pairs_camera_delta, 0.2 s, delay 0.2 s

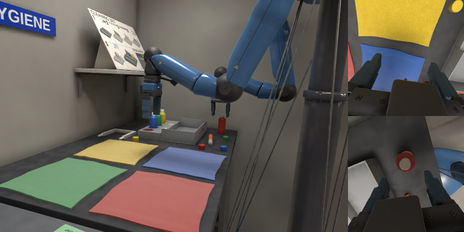R 259 -11 1300, 5 94 34, 88 12 -45, 71. L -90 -9 941, -5 98 17, 31 -15 94, 94. Base. Camera 312, 4 -99 -17

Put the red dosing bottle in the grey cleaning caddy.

R: position x=+12 y=-1 z=+17 rotation rx=+0.1 ry=+0.1 rz=-0.4 | L: position x=-1 y=+0 z=+0 | base forward=+0 left=+0 turn_left=+0.0
